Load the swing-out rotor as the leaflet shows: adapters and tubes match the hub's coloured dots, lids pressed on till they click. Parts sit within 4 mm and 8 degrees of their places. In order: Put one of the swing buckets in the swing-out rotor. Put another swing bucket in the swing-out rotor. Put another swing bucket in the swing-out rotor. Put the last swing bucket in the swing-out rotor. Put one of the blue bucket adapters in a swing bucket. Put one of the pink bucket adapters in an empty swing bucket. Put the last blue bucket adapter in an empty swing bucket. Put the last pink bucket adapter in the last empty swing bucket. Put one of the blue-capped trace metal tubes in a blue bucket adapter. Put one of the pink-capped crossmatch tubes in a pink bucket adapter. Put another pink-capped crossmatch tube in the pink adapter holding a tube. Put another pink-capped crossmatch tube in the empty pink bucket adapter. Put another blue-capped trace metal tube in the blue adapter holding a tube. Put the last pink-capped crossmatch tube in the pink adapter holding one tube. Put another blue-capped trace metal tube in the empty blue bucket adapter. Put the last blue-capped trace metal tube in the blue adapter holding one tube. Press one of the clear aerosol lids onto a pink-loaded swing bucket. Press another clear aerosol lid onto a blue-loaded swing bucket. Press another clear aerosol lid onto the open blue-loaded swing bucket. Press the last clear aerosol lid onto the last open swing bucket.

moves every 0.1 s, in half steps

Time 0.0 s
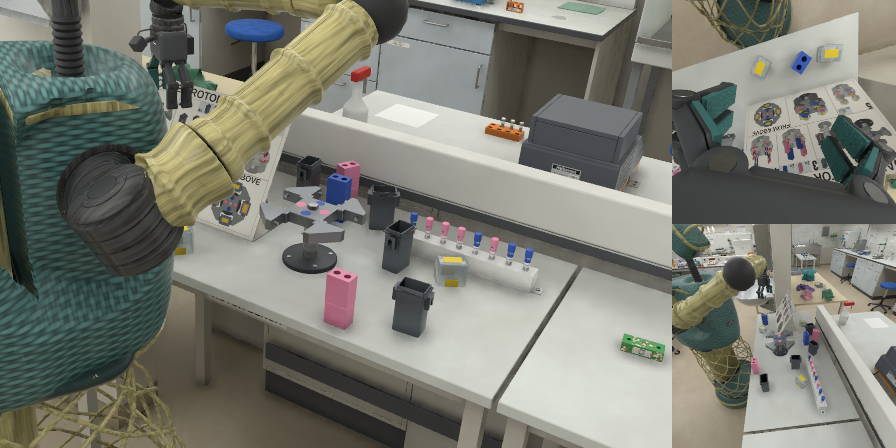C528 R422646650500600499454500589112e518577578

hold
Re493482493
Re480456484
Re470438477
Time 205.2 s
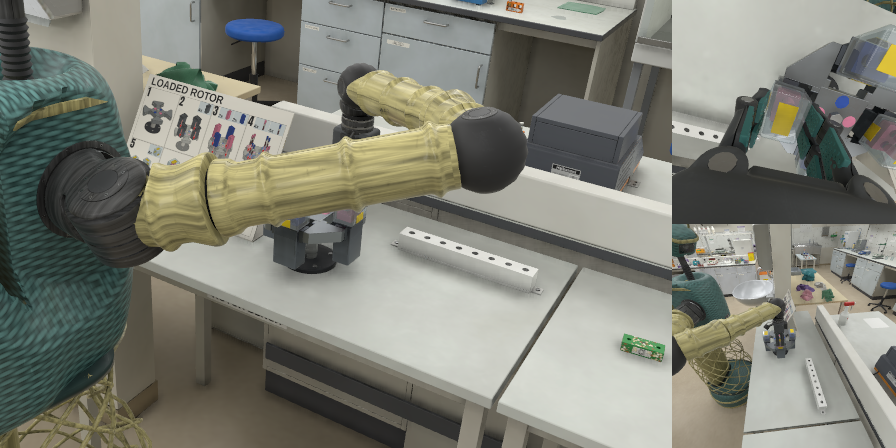C528 R519679616500600500414501551046e554605502

R499514502
R499518502
R499522502
R499524502
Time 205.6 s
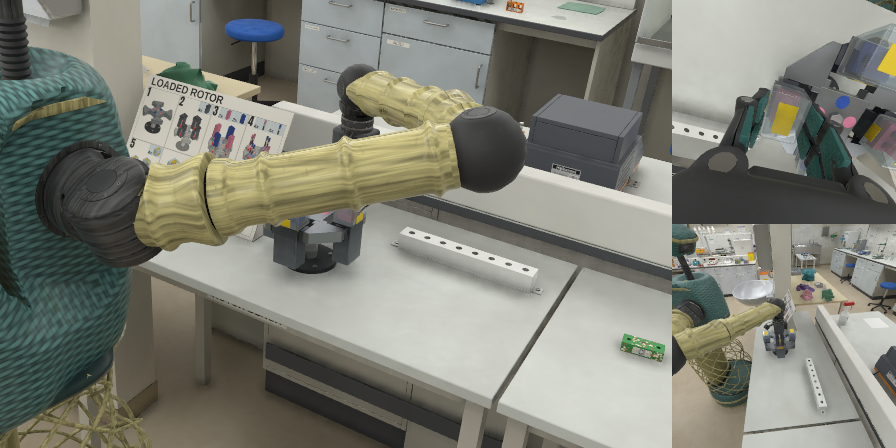C528 R519679616501600499414501551046e554605502

hold
hold
R500512500
R500504500502502501510
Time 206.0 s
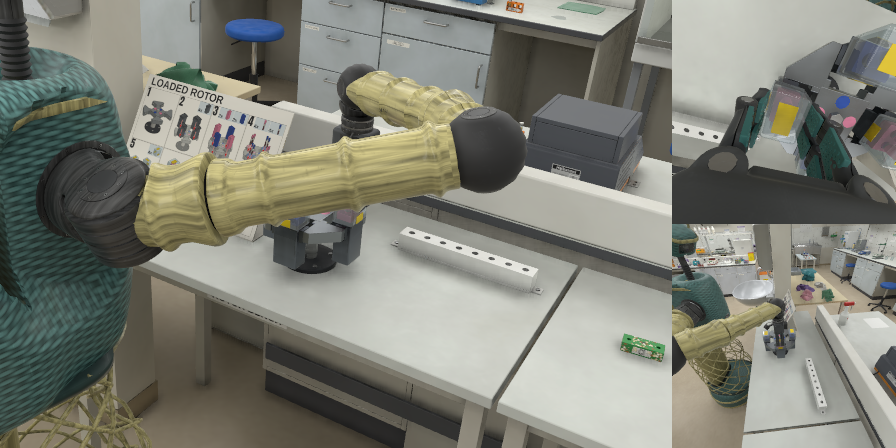C528 R519679616500600500414501551047e554606502

R499500502
R499496502
hold
R498496499500500500500
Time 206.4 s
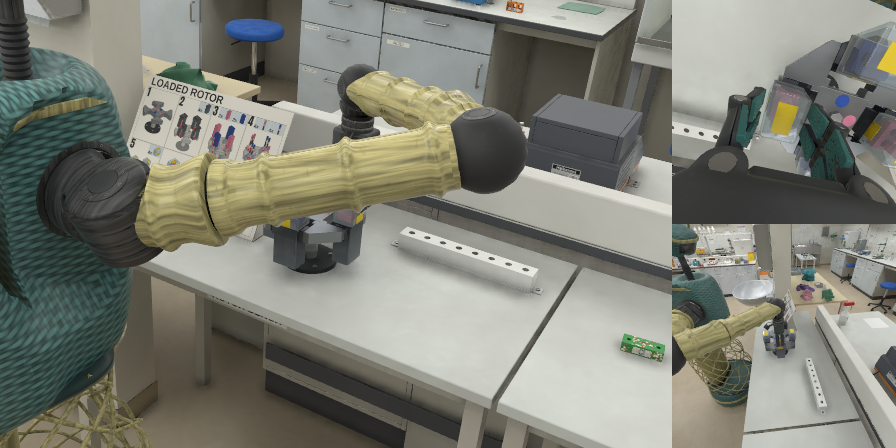C528 R519679616500600500414500552056e554606502

hold
hold
R499482502
R499464502500500500540e498494496
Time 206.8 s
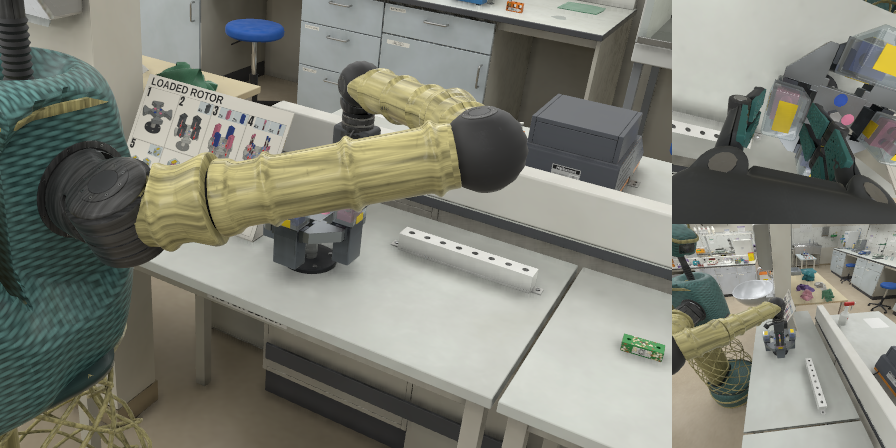C528 R519676616500600500414500552057e554605501

R499442502500500500540
R500428500500500500540
R500422500500500500533
R497430501
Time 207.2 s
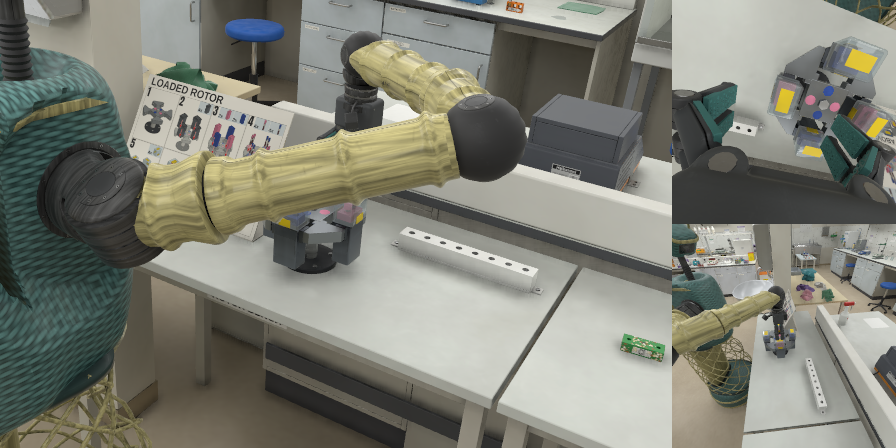C528 R519662616500600500414500552112e553600500

R499440502
R501452503
R500466500
R500478500
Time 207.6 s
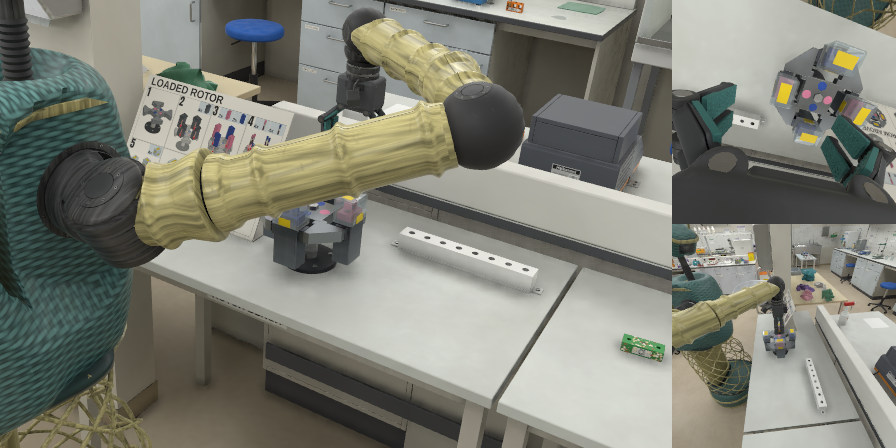C528 R519652616500600500414500552112e551596499

R500490500
hold
hold
hold
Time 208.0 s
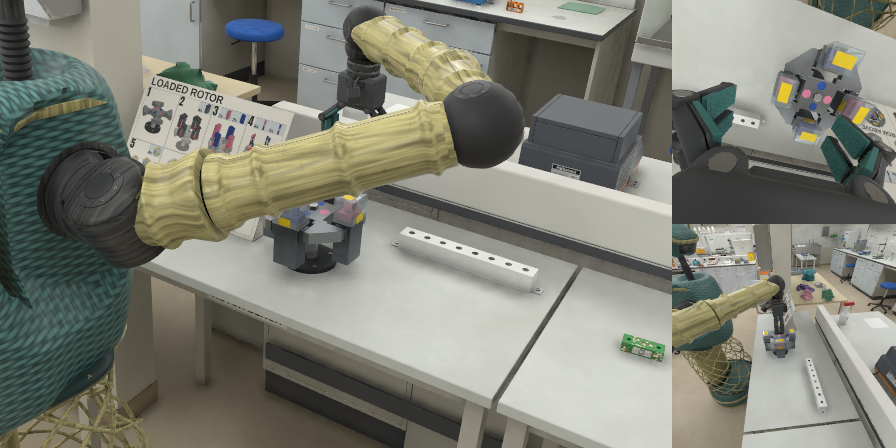C528 R519652616500600500414500552112e551595499

hold
hold
hold
hold
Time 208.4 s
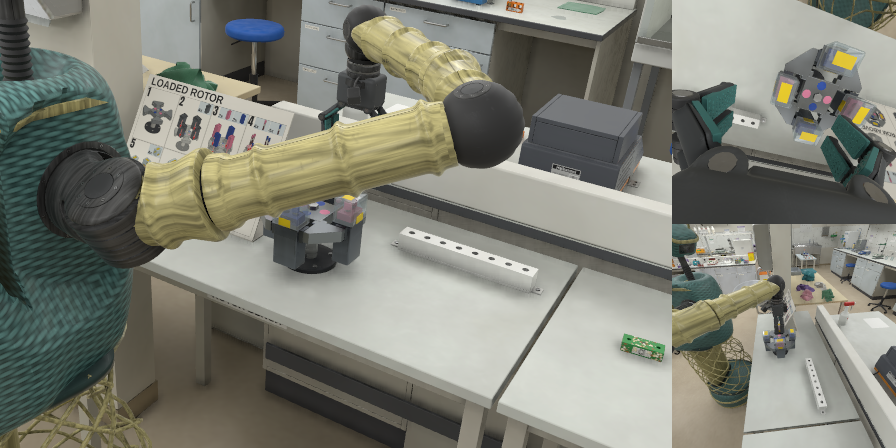C528 R519652616500600500414500552112e551595499

hold
hold
hold
hold
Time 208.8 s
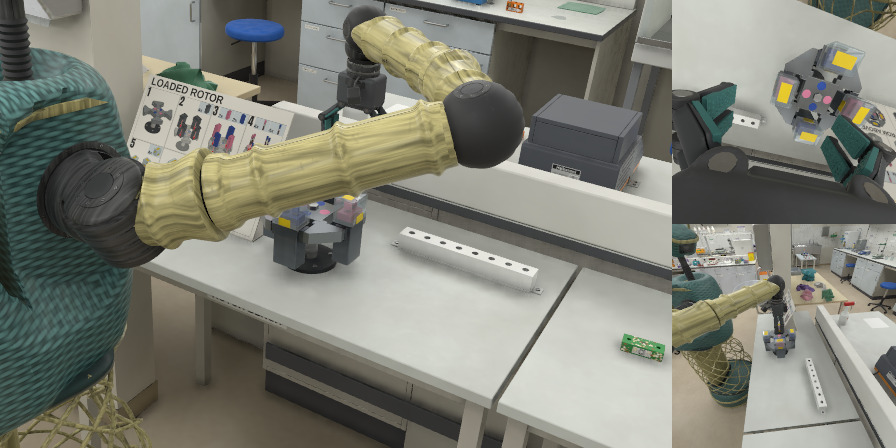C528 R519652616500600500414500552112e551595499

hold
hold
hold
hold
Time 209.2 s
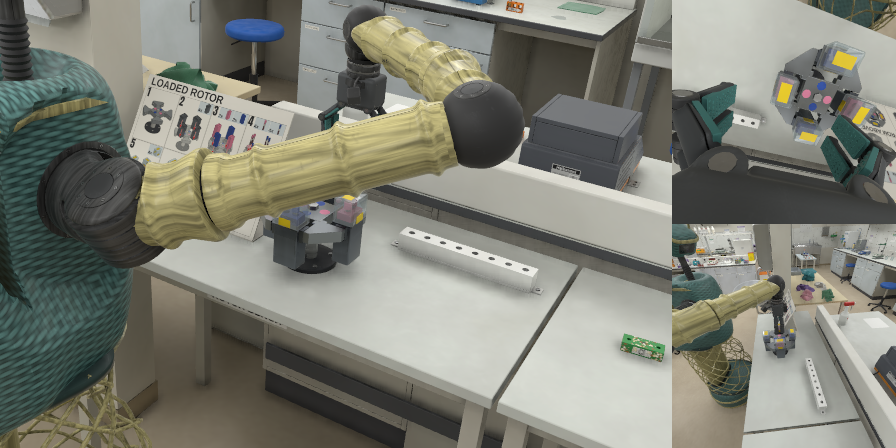C528 R519652616500600500414500552112e551595499

done
